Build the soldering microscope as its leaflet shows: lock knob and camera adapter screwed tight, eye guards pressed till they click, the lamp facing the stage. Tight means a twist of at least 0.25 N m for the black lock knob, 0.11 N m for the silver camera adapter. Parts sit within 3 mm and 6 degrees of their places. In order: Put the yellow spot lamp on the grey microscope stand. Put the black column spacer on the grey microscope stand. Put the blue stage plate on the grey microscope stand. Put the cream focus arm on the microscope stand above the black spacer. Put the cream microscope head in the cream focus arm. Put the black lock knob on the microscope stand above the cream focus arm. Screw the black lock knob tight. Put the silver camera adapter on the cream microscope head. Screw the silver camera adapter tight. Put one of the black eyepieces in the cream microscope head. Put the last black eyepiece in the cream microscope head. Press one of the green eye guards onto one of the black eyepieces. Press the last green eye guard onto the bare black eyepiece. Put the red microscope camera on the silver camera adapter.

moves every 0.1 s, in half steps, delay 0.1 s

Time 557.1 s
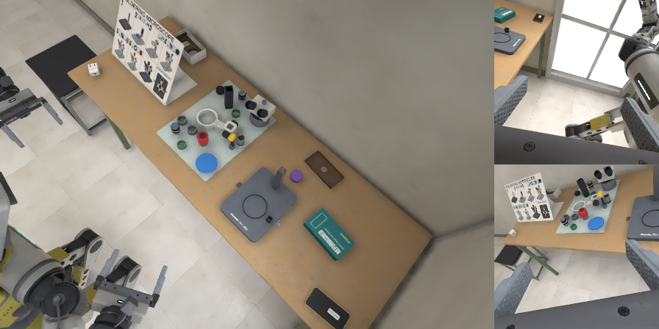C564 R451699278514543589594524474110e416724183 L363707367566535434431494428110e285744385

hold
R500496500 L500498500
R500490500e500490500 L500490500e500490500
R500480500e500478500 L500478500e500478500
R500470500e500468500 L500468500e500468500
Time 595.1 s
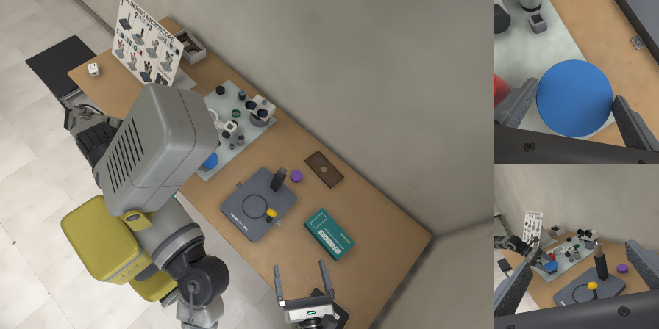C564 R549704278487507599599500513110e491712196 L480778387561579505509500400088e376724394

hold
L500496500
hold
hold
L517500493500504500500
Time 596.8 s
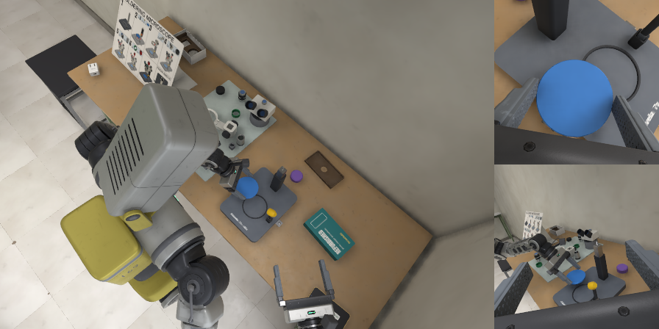C564 R549704278487507599599500513110e491712196 L524778353558579481468500405088e424746385

L538508428500518500500
L523516452500510500500
L511522478500504500500
L503516493
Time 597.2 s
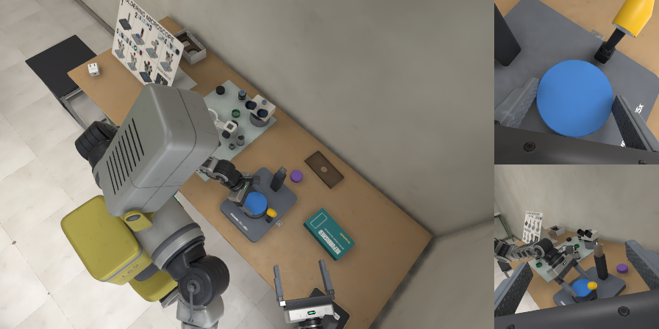C564 R549704278487507599599500513110e491712196 L530781342555580476460500408088e432747380

L500506498
hold
hold
L498508500
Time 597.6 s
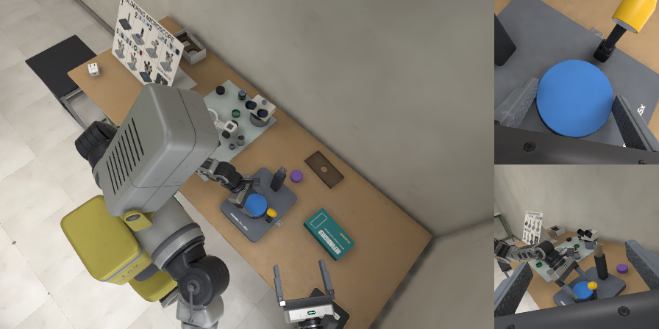C564 R549704278487507599599500513110e491712196 L530782342556580476460500409088e432747380

L498516498
L498520498498500500500
L500516500
hold
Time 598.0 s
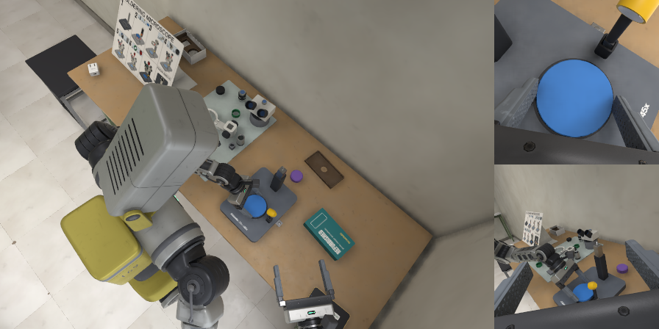C564 R549704278487507599599500513110e491712196 L529786342555579475460499409088e431748379

L500502500
hold
hold
L500502500500500500521
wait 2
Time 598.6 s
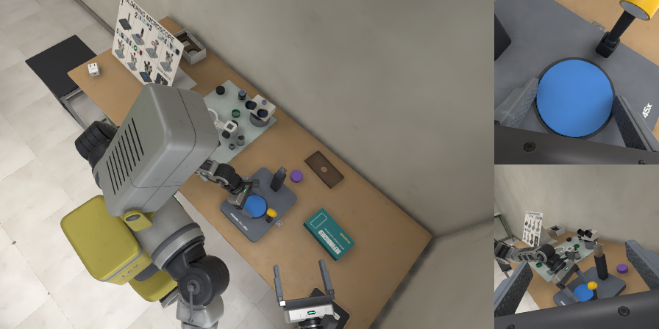C564 R549704278487507599599500513110e491712196 L529786341556579475460499409089e431748379

hold
L500498500
hold
hold
hold
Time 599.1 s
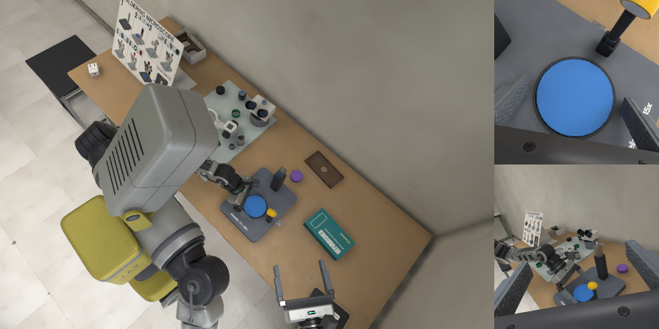C564 R549704278487507599599500513110e491712196 L529786342555579475460499409109e431748379

L496480503
L491460505
L483446519
L475444538500502498500
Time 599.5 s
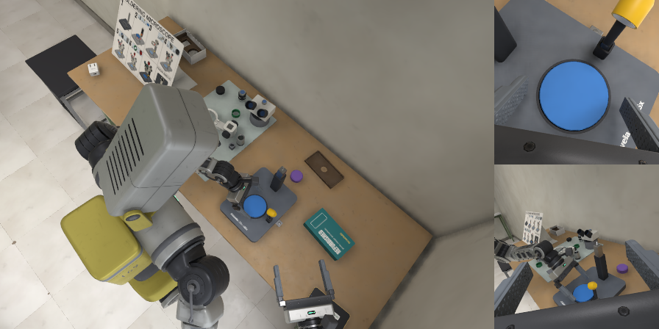C564 R549704278487507599599500513110e491712196 L527778344556579475460499408109e430746382

L469460565
L465482588497504496460
L462492597497504496460
L460496599499504496474
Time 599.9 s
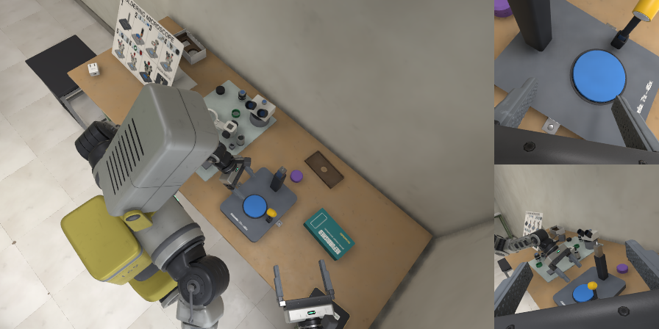C564 R549704278487507599599500513110e491712196 L520773361557578473458499409069e419740394

L462496599499504496500
L462496599497504496500
L460494599497504496500
L460494599499504496500
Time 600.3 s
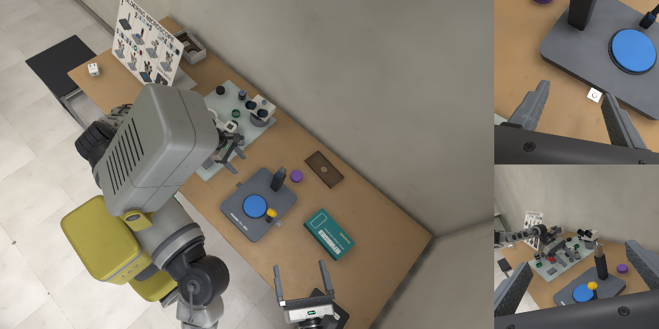C564 R549704278487507599599500513110e491712196 L511772383558575470455500411062e407731403

L462494599499504496500
L462496599497504496500
L460498599498504498500
L460498599500504498500
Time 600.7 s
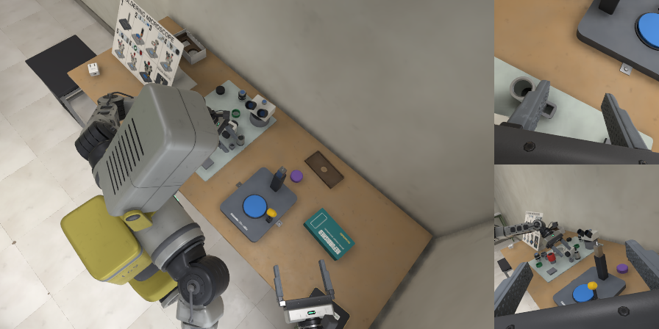C564 R549704278487507599599500513110e491712196 L502771405559574467452500412062e400724407

L462498599499504496500
L462502597497504496500
L463508592497504496500
L468512584
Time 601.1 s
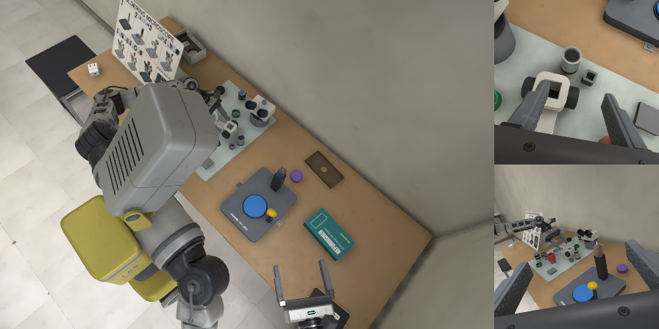C564 R549704278487507599599500513110e491712196 L494771427561571464450500414062e400721409

L482522553500502498500
L495532521
L501524504
hold
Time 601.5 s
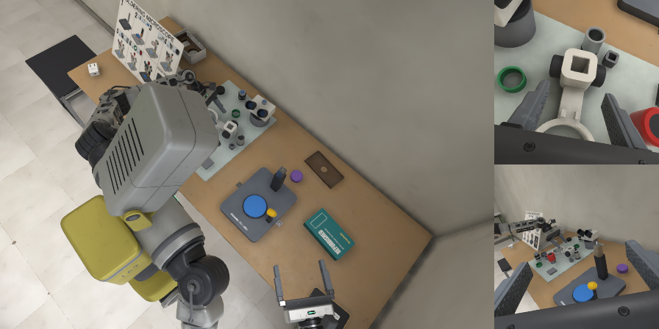C564 R549704278487507599599500513110e491712196 L492776434561570463449500414062e404723409

hold
hold
L502518500
L504536497
L507548495
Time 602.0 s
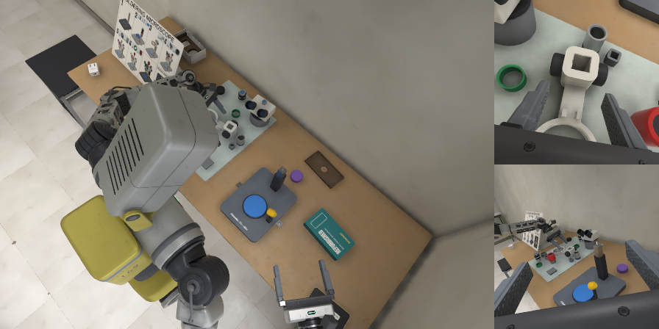C564 R549704278487507599599500513110e491712196 L492779434561570464449500414062e405724408

L507552495
L507544495
L504530497502500502500
L502516500
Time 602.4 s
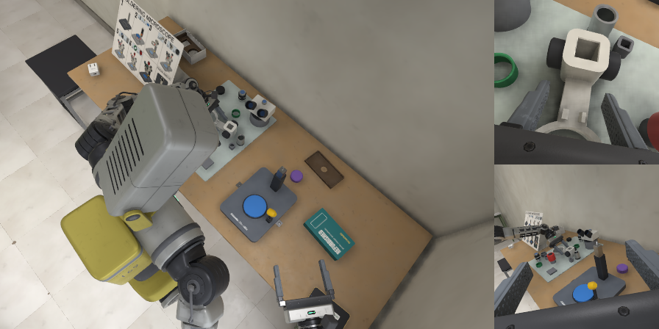C564 R549704278487507599599500513110e491712196 L493788433561570463449500414062e409727406

hold
hold
L500498500500500500460
L498498500500500500460
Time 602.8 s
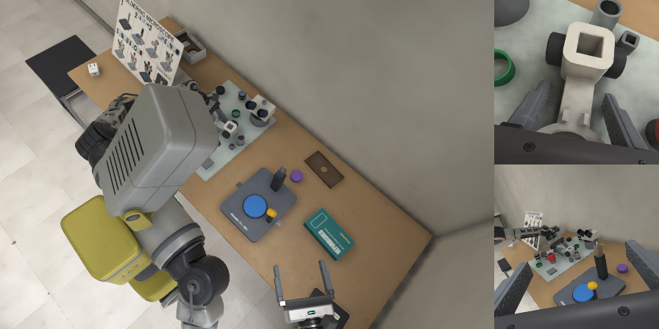C564 R549704278487507599599500513110e491712196 L494790433560571464449500414061e410728406

L498500500500500500460
L500500500500500500490
L500498500500500500490
L500488500500500500490
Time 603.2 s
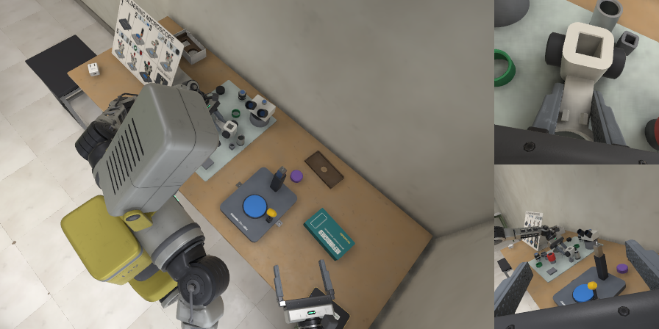C564 R549704278487507599599500513110e491712196 L494790433560571464449500414032e410728406

L500476500
L502458500
L500448500
L500454502
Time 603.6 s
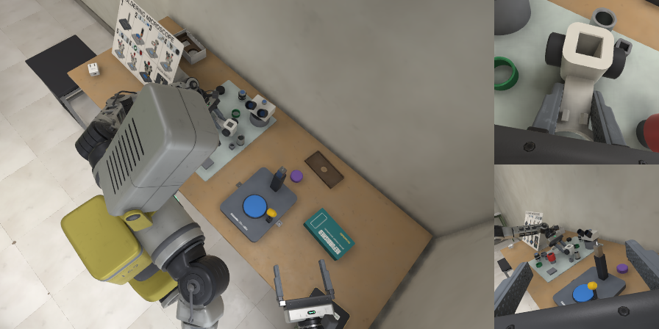C564 R549704278487507599599500513110e491712196 L493782433560572464449500414032e407725408

L500468502
L500482500
hold
hold
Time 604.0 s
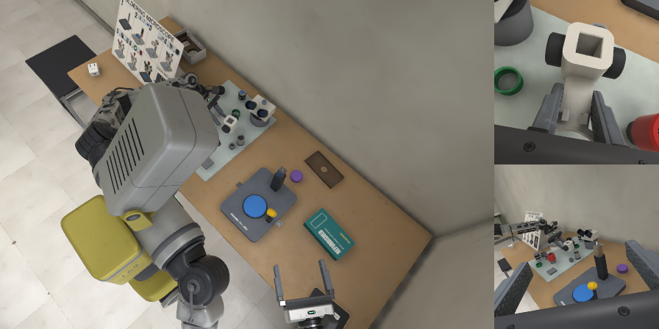C564 R549704278487507599599500513110e491712196 L493778433560571464449500414032e405723409

hold
L507484493500494498500
L512470486500484498500
L519458477500476500500e465494495
L524452468498468500500
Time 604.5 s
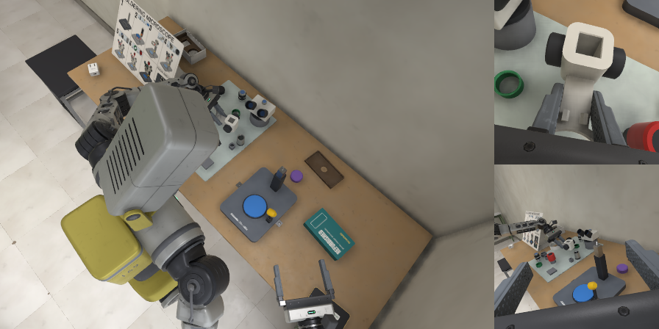C564 R549704278487507599599500513110e491712196 L495775431563571469456500410032e400722408

L527458462498464498500
L528470459500464498500
L530478457500464498500
L532482457498464498500
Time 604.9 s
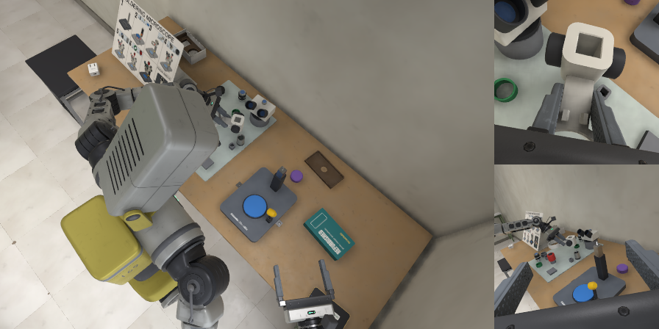C564 R549704278487507599599500513110e491712196 L501767422569572488482501402032e395721407

L531486453498464498500
L533486451500464498500
L535482448500462498500
L537478448500462498500
